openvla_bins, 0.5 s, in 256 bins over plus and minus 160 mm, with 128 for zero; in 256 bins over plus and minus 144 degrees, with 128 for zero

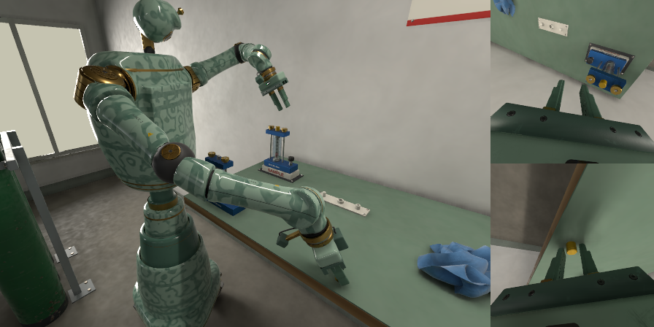R 223 256 538, 51 80 31, 6 -39 92, 27. L 155 -235 936, 48 85 22, -61 14 78, 30. Base. Camera 467, -1 -92 -39

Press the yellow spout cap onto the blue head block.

129 124 126 128 128 128 18 128 128 128 128 128 128 70 128 128 128
